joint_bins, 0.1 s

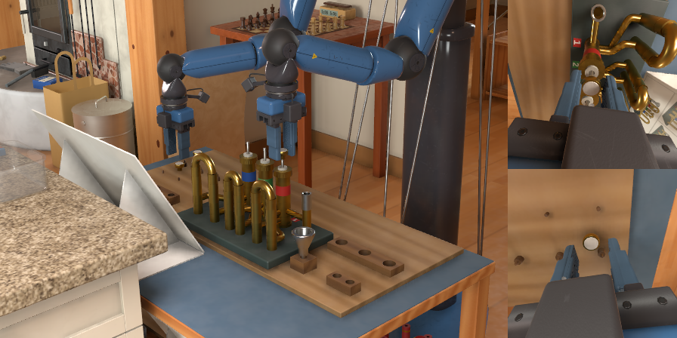R joints 19 12 75 0 -88 -24, 485 -358 64, 0 0 -100, 8 -100 0, 41. L joints -12 21 88 0 -109 99, 549 114 206, 0 0 -100, 100 -6 0, 30. Torso joints 750. Base. Camera 1667 1336 829, -60 -71 -37, -75 66 -3

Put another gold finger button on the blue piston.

128 128 128 128 128 128 110 128 127 130 128 129 165 0 128 128 128 128
